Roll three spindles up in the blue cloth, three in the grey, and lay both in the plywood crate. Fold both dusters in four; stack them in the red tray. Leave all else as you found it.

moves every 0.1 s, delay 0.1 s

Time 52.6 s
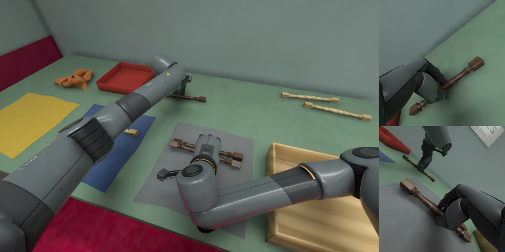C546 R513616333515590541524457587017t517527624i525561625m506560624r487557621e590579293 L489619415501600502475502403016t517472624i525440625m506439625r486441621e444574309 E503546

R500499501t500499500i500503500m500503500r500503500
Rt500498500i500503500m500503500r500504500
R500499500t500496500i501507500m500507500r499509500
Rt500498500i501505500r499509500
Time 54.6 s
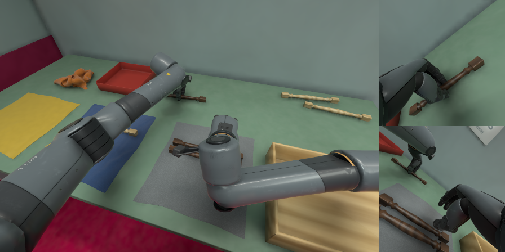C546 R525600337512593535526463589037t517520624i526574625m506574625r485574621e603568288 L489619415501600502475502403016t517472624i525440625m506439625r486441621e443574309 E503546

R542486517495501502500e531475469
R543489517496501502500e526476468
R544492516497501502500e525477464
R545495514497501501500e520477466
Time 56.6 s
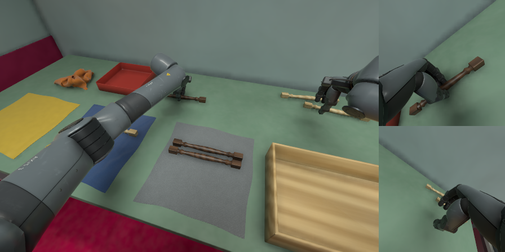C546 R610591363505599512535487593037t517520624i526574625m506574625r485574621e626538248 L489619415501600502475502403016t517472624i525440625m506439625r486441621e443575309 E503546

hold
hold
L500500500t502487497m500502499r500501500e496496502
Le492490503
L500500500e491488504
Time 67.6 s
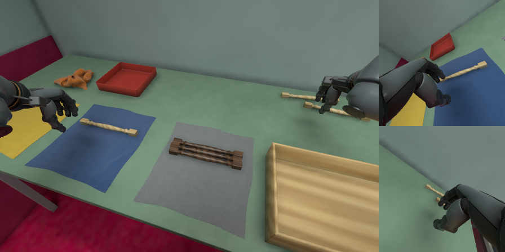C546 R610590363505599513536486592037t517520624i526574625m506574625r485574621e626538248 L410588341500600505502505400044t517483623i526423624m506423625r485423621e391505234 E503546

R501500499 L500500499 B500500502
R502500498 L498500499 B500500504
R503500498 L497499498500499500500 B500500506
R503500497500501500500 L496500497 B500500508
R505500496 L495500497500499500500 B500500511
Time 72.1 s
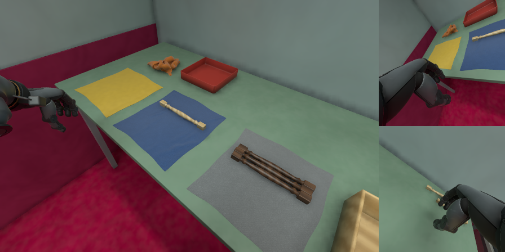C546 R662590306510599510570486570037t517520624i526574625m506574625r485574621e608508208 L410588341500600505501505400044t517483623i526423624m506423625r485423621e391505234 E503546

R530506502
R537507503499501501500
R541507503498501502500
R542508503498500502500
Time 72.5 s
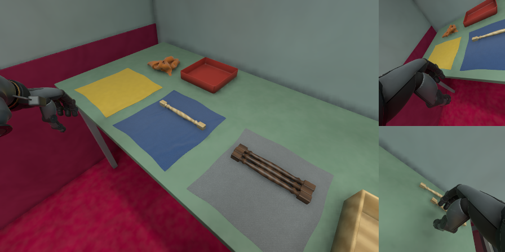C546 R676593307508599508571489570037t517520624i526574625m506574625r485574621e612510214 L410588341500600505501505400044t517483623i526423624m506423625r485423621e391505234 E503546

R542508504498500501500
R543508503
R543508503499501501500
R540512502498501501500
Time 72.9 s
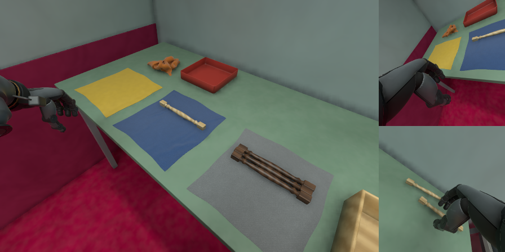C546 R694597308505600505571493570037t517520624i526574625m506574625r485574621e619518223 L410588341500600505501505400044t517483623i526423624m506423625r485423621e391505234 E503546

R537516503498500501500
R531518502498500501500
R524519501498500501500
R516515501498500501500
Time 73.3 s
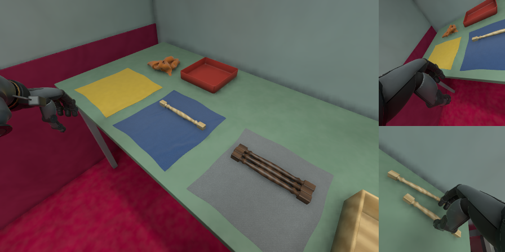C546 R708604309502600503571497570037t517520624i526574625m506574625r485574621e625531233 L410588341500600505501505400044t517483623i526423624m506423625r485423621e390505234 E503546

R509510501
R504504500
hold
hold
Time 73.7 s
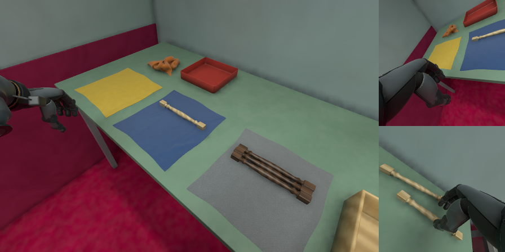C546 R712608309501600501571499570037t517520624i526574625m506574625r485574621e627537239 L410588341500600505501505400044t517483623i526423624m506423625r485423621e391505234 E503546

hold
R500502500
R500505500
R500510500
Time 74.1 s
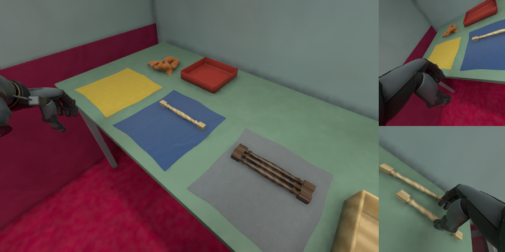C546 R712609309501600501571498570037t517520624i526574625m506574625r485574621e627537239 L410588341500600505501505400044t517483623i526423624m506423625r485423621e391505234 E503546

R500514501
R499516501
R500515500
R500511500
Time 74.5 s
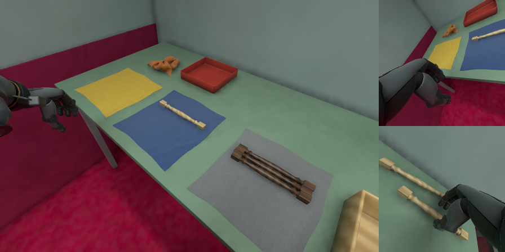C546 R712615309501600501571498570037t517520624i526574625m506574625r485574621e627539240 L410588341500600505501505400044t517483623i526423624m506423625r485423621e391505234 E503546

R500506501
R500502500
hold
hold
R500500500
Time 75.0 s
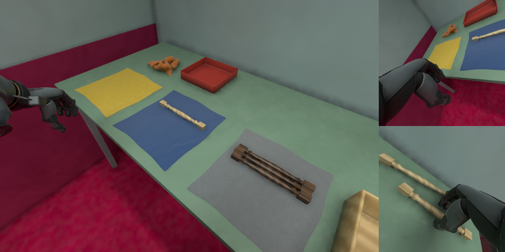C546 R712617309501600501571498570037t517520624i526574625m506574625r485574621e627541241 L410588341500600505501505400044t517483623i526423624m506423625r485423621e391505234 E503546

R500501500
R499502500
R500503500
R500502500
R500502500
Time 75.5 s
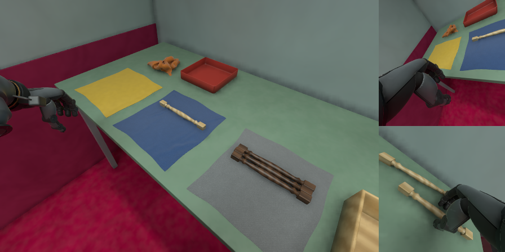C546 R712618309501600501571498570037t517520624i526574625m506574625r485574621e627541241 L410588341500600505501505400044t517483623i526423624m506423625r485423621e391505234 E503546

R500502500
R500500500
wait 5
Rt500501500i500497500m500499500r500499500
R499500500t500505500i499493500m500495500r500495500
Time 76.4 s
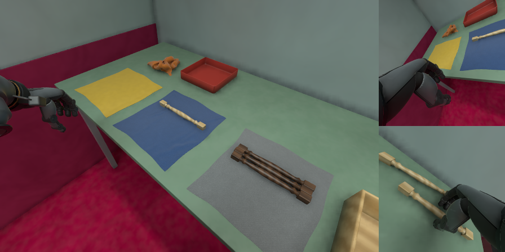C546 R712618310501600501571498570038t517520624i526574625m506574625r485574621e627541241 L410588341500600505501505400044t517483623i526423624m506423625r485423621e391505234 E503546

hold
Rt500505500i499493499m500495500r500495500
Rt500504500i499493499m500495500r500495500
Rt500504500i499494500m500495500r500495500
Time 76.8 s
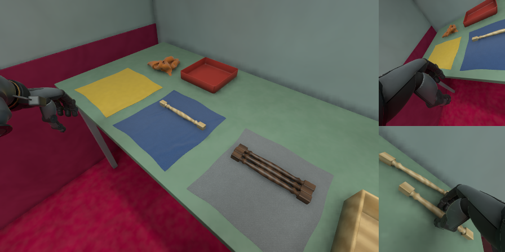C546 R712618310501600501571498570027t517524624i525566625m506569625r485569621e627541241 L410588341500600505501505400044t517483623i526423624m506423625r485423621e391505234 E503546

Rt500504500i500496500m500495500r500495500
Rt500505500m500495500r500495500
Rt500499500i500500499m500495500r500495500
Rm500495500r500495500
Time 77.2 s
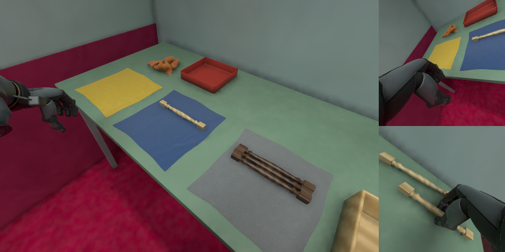C546 R712618310501600501571498570018t517527624i525562625m506563625r486563621e627541241 L410588341500600505501505400044t517483623i526423624m506423625r485423621e391505234 E503546

Rt500504499i500498500m500500499r501494500
Rt501510498i500496499m500500499
Rt501514497i499494499m500500499r500499499
Rt501514497i499493498m500498499r500498499
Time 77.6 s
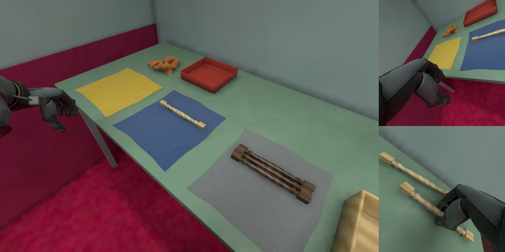C546 R712618310501600501571498570017t517527624i525561625m506561624r486558621e627541241 L410588341500600505501505400044t517483623i526423624m506423625r485423621e391505234 E503546

hold
Rt501512497r500498499
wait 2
R500497500
R500493500
R500486499
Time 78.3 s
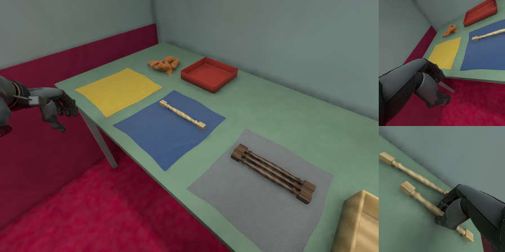C546 R712618310501600501571498570016t517529624i525561625m506561624r486558621e627541241 L410588341500600505501505400044t517483623i526423624m506423625r485423621e391505234 E503546

R498481499
R495477501
R490477503500500499500
R482480506501499499500
